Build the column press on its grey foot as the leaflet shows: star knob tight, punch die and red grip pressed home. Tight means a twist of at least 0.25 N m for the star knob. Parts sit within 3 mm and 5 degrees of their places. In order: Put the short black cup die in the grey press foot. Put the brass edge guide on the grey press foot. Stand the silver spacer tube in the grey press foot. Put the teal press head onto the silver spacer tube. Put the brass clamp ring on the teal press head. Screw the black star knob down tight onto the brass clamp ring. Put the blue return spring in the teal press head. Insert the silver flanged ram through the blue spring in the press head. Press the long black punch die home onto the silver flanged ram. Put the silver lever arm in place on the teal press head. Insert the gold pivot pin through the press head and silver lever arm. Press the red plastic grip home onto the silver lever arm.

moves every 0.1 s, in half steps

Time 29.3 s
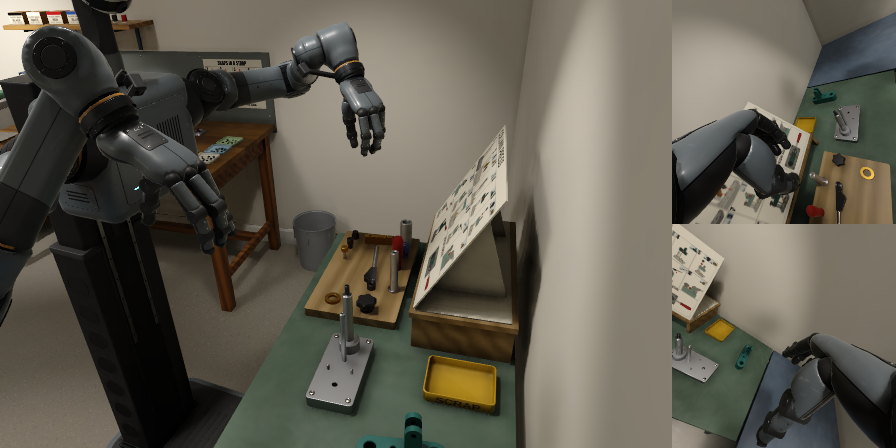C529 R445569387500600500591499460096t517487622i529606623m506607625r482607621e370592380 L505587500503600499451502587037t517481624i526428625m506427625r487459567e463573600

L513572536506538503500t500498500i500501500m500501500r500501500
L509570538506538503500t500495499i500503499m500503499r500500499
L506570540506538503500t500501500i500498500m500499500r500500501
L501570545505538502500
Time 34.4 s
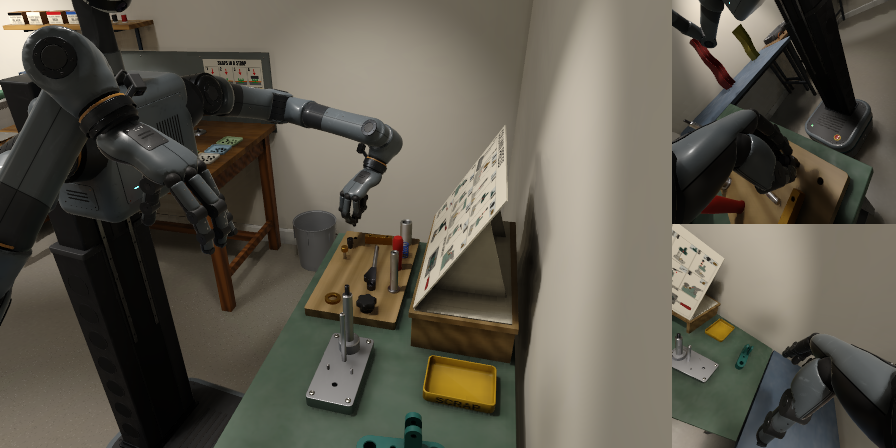C529 R445569387500600500591499460096t517487622i529606623m506607625r482607621e370592380 L502656549498600502573500569014t517470623i525440624m506439624r487460562e450593606

L497416427505472509500t501490498m500505498r500500497
L496420420505472509500t501489497m500506498
L494422417505472509500i500505498r500499497
L492430413506470506500t501489497i500506498
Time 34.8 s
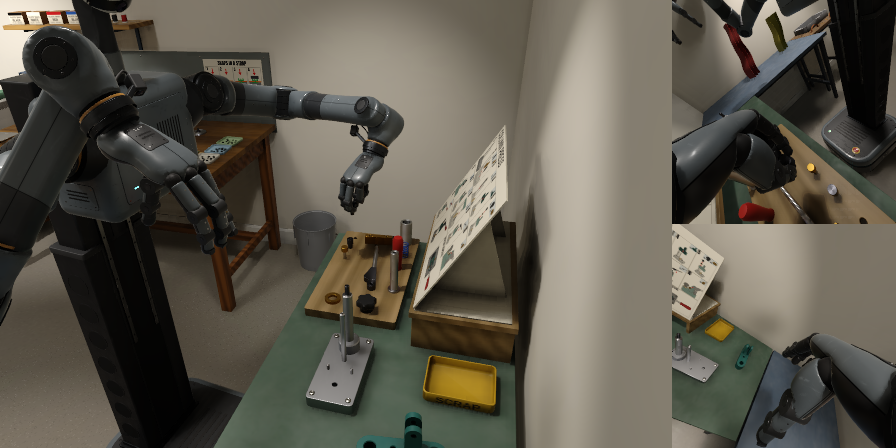C529 R445569387500600500591500460096t517487622i529606623m506607625r482607621e370592380 L500636530490599505554501584013t517470623i525440624m506439624r487459558e455590604

L490436410506468506500
L487442405507468505500r500499499
L487448400507468505500
L487456396509466504500
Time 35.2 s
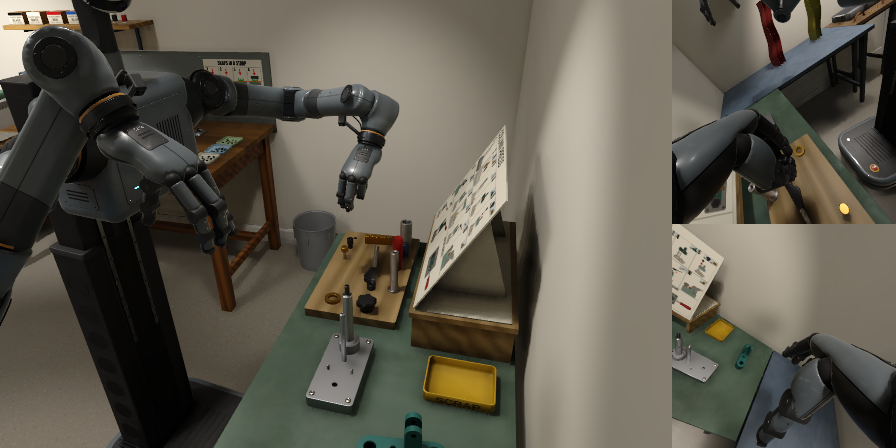C529 R445569387500600499591499460096t517487622i529606623m506607625r482607621e370592380 L498624509485599508532497595013t517470623i525440624m506439624r487458557e462589597

L483464393510466501500
L482472391511464499500
L481478390511464499500
L480486388511464499500
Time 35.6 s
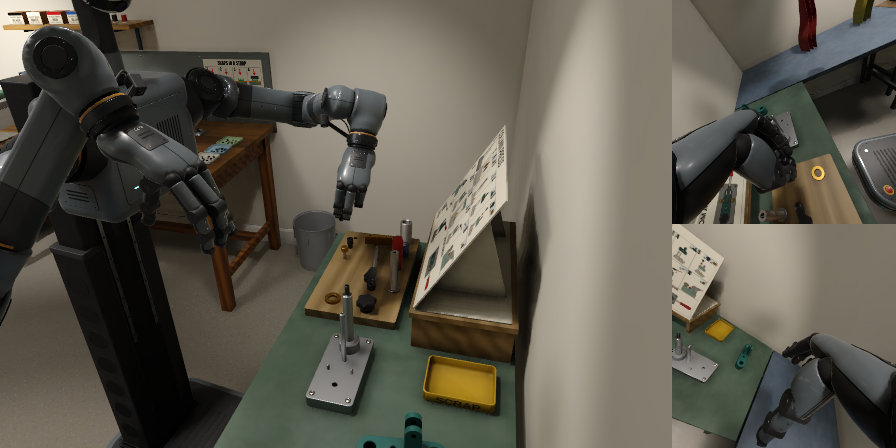C529 R445569387500600499591499460096t517487622i529606623m506607625r482607621e370592380 L494619486482598513507489599013t517470623i525440624m506439624r487458557e471590584

L479492386510466497500
L480500388509466495500
L480506388510466493500
L481512390510464493500
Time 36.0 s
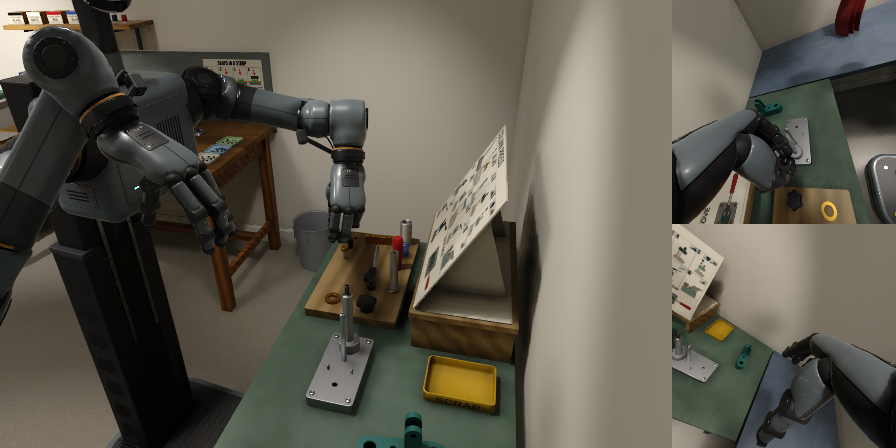C529 R445569387500600499591500460096t517487622i529606623m506607625r482607621e370592380 L489619462481597515482481596013t517470623i525440624m506439624r487458557e479590565

L481518390509464491500
L485528392506464490500
L487538396504466486500
L489554404501466486500
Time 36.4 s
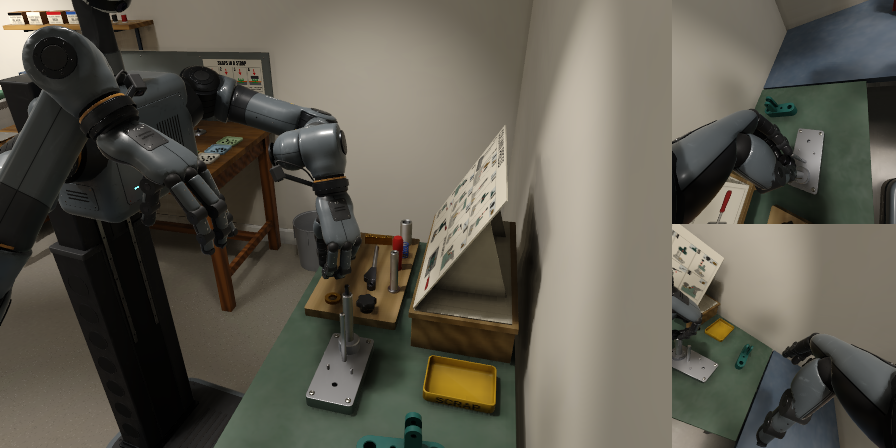C529 R445569387500600499591500460096t517487622i529606623m506607625r482607621e370592380 L487624442484597516459479589013t517470623i525440624m506439624r487458557e480591543

L492566413498466483500
L497580427493466483500
L502592440491468482500
L506604456489470483500
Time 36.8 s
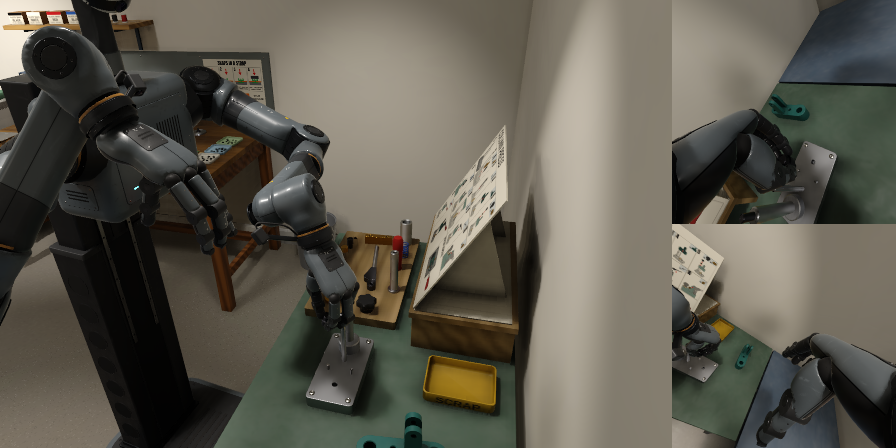C529 R445569387500600500591500460096t517487622i529606623m506607625r482607621e370592380 L486640425491599509437487576013t517470623i525440624m506439624r487458557e475597529

L508608468489472483500
L508604482490476485500
L506590490492480489500e471536488
L504564498494488494500
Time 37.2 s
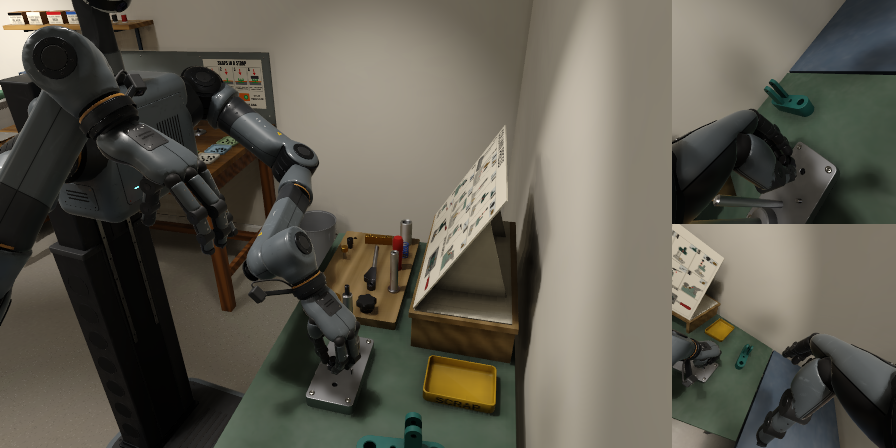C529 R445569387500600500591500460096t517487622i529606623m506607625r482607621e370592380 L487663419500600501423499564013t517470623i525440624m506439624r487458557e468606524

L503538501498494496500
L502520504
hold
hold
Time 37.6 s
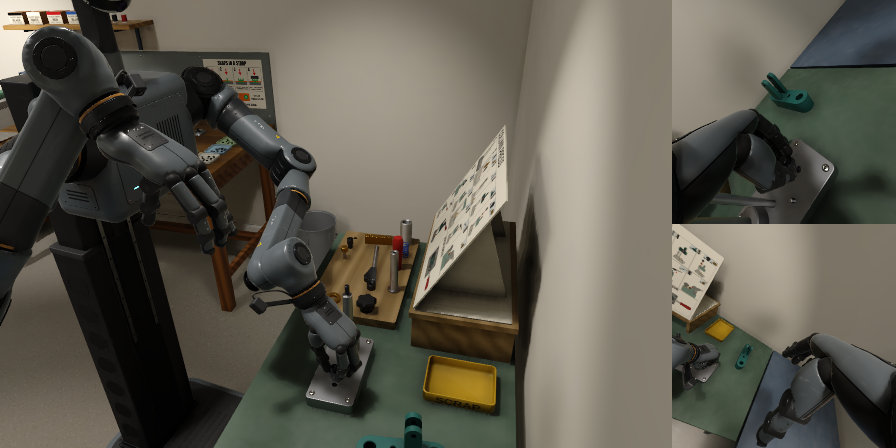C529 R445569387500600500591499460096t517487622i529606623m506607625r482607621e370592380 L488666419501600501422500562013t517470623i525440624m506439624r486458557e466608524

L500500500
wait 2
L500502500
L498506501
L497510504499502503500
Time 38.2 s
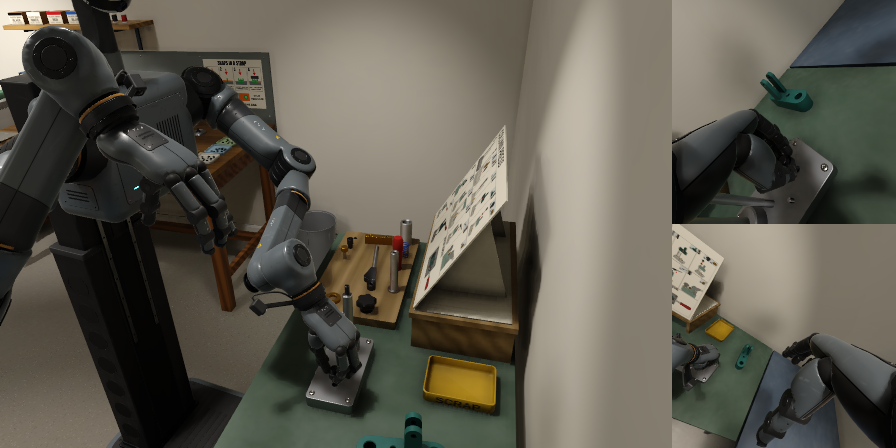C529 R445569387500600500591500460096t517487622i529606623m506607625r482607621e370592380 L487667419501600501422500563013t517470623i525440624m506439624r487458557e466608524

L497512504
L499514503
L498514501
L497508499
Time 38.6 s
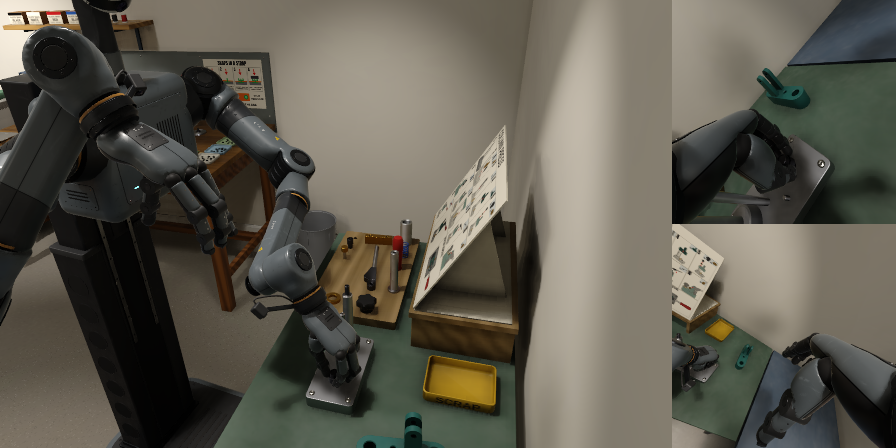C529 R445569387500600500591500460096t517487622i529606623m506607625r482607621e370592380 L487670419500600500422500563013t517470623i525440624m506439624r486458557e465610524

L497506499
hold
hold
hold
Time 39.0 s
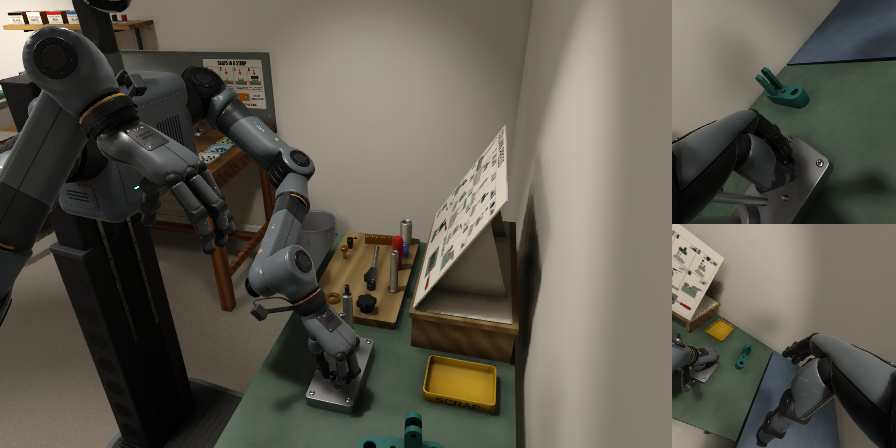C529 R445569387500600500591500460096t517487622i529606623m506607625r482607621e370592380 L487670419500600500422500563013t517470623i525440624m506439624r487458557e465610524

L500504500
L500508500t500492498i500504499m500505498
L498506501t500497500i500501500m500502500
L498502501t500501500i500499500m500499500
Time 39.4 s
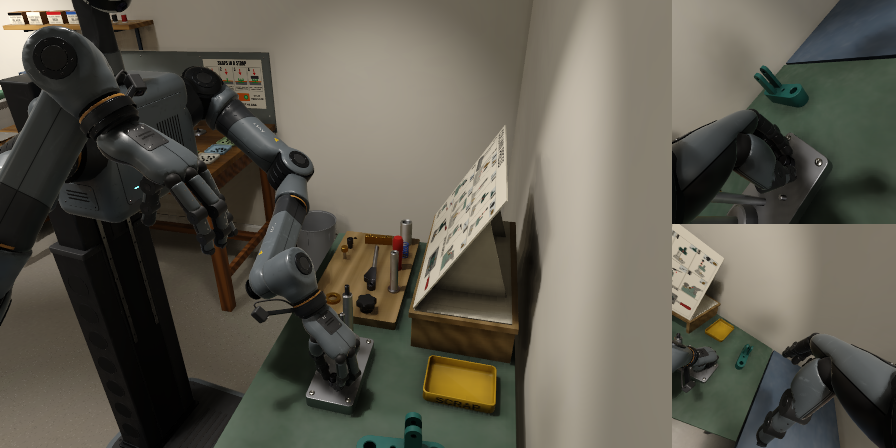C529 R445569387500600500591500460096t517487622i529606623m506607625r482607621e370592380 L487672419500600500422500563015t517470624i525439624m506439625r487458557e465610524

Lt500501500i500499500
Lt500502500i500498500m500498500
L500500500t500502500i500498500m500498500
Lt500505500i501493500m500493500r500501501
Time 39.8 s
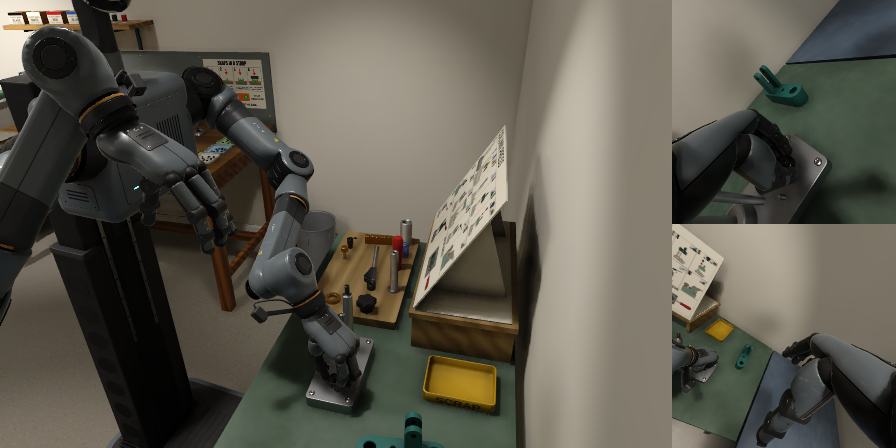C529 R445569387500600500591499460096t517487622i529606623m506607625r482607621e370592380 L487672419500600500422500563019t517473624i525437624m506436625r487458557e464610524

Lt500506500i501491500m500491500r500501505
Lr500502506
Lr500502506
Lr500501505
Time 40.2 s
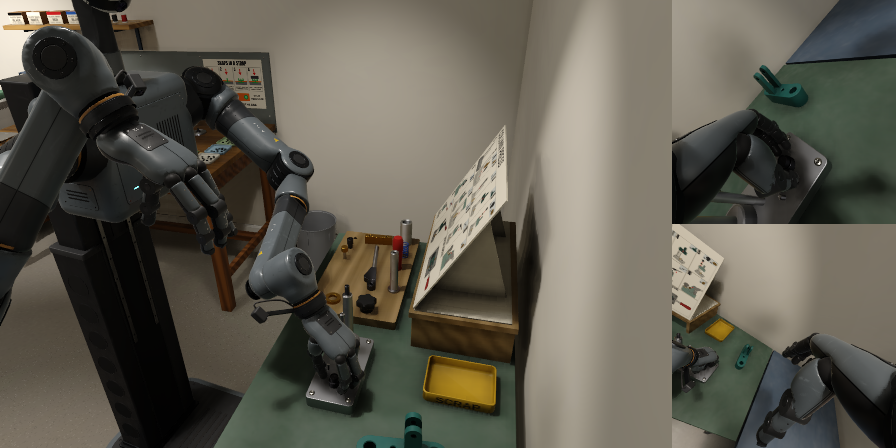C529 R445569387500600500591500460096t517487622i529606623m506607625r482607621e370592380 L487672419500600500422499563033t517478624i526429624m506428625r487460563e464610524

Li500499500
Lr500499502
L500498500
L500492500r500500501
L500486500
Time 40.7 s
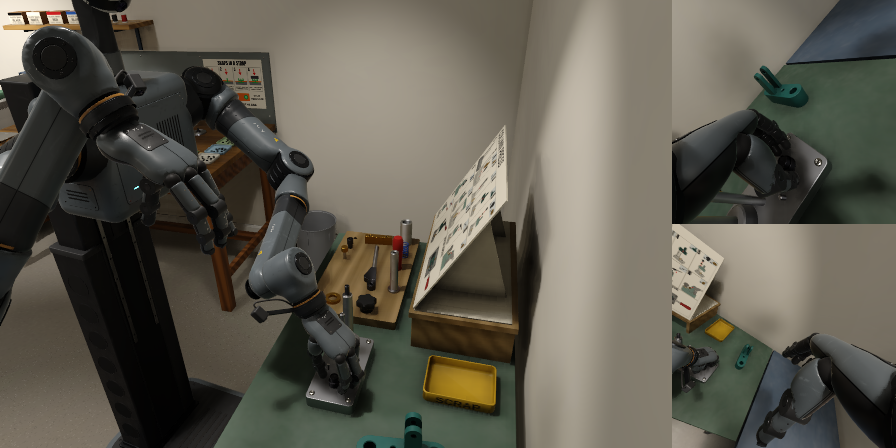C529 R445569387500600500591500460096t517487622i529606623m506607625r482607621e370592380 L487671419500600500422500563034t517478624i526428624m506428625r487460566e465610524

L501480502
L501476502
L500478500
L498482501
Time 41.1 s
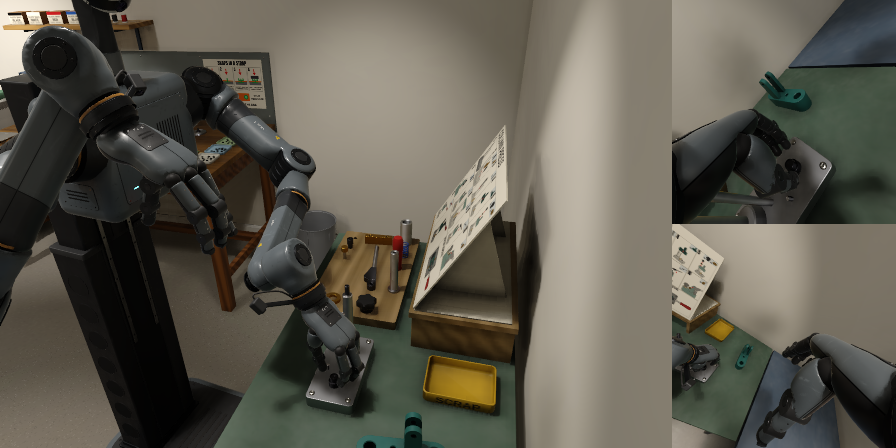C529 R445569387500600500591499460096t517487622i529606623m506607625r482607621e370592380 L487667419500600500422500563034t517478624i526428624m506428625r487460567e466609525

hold
L500496500
hold
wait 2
Lt500504501i500495502m500504498
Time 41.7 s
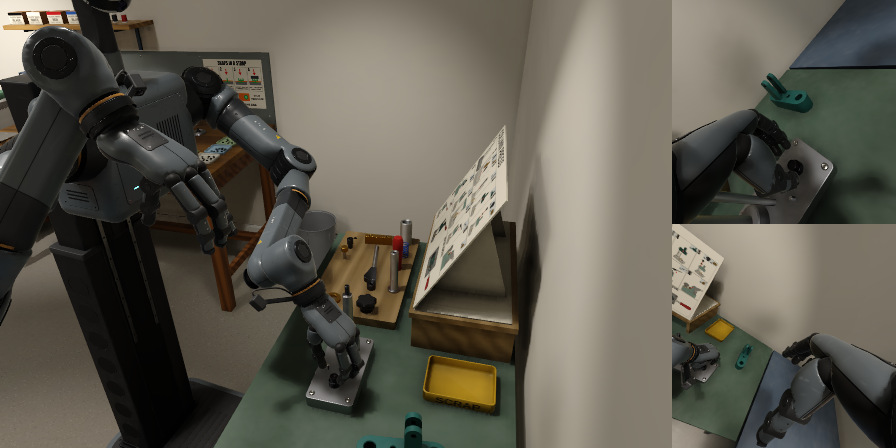C529 R445569387500600500591500460096t517487622i529606623m506607625r482607621e370592380 L487665419500600500422500563034t517478624i526428624m506428625r487460567e466609525

Lt500514502i501484503m500517487
Lt500524500i502478501m500526470
Lt501526498i503474497m500523461
Lt501522497m500511469
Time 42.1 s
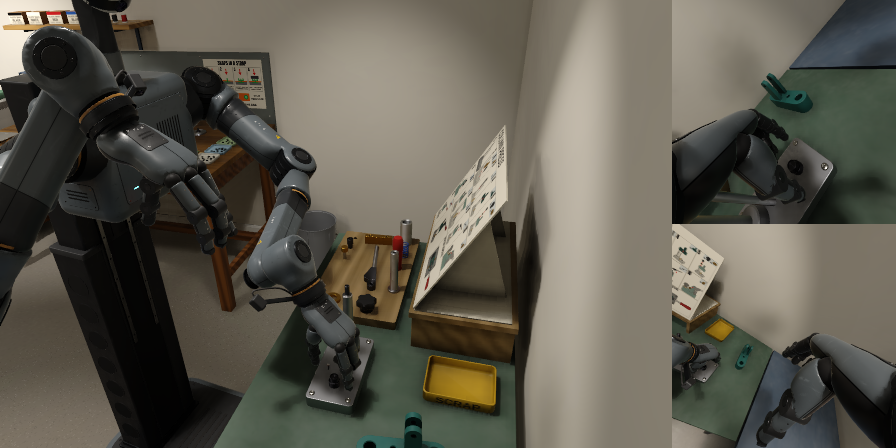C529 R445569387500600500591500460096t517487622i529606623m506607625r482607621e370592380 L487665419500600500422500563054t517500624i528405626m506454595r487460567e466609525

Lt500513497m500502481
Lm500500491
Li500499500
Lt500498501i500501501m500500498
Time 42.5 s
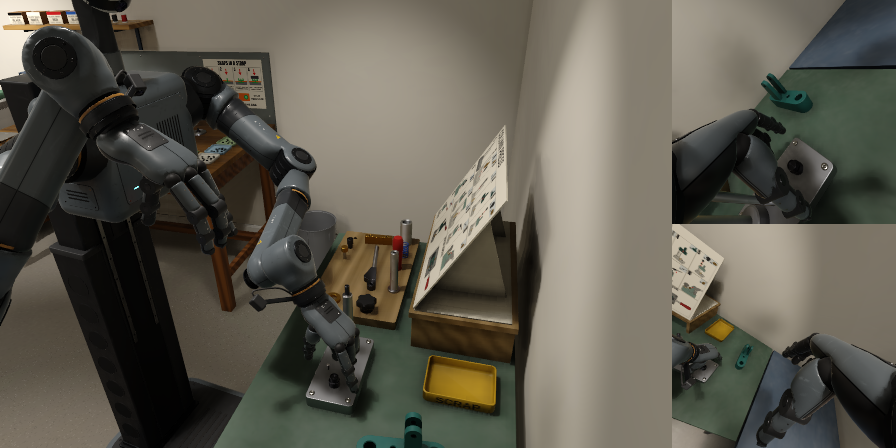C529 R445569387500600500591499460096t517487622i529606623m506607625r482607621e370592380 L487665419500600500422500563070t517512622i529395624m506456576r487460567e466609525

L495496503502500499500t500491502i500506502
L485488506505498497500t500487503i499511503m500500498r500500499
L467474511510494493500t500495501i500504501m500500499r500499500e503492494
L444460514514492488500t500495501i500505501m500500499r500500499e501490486
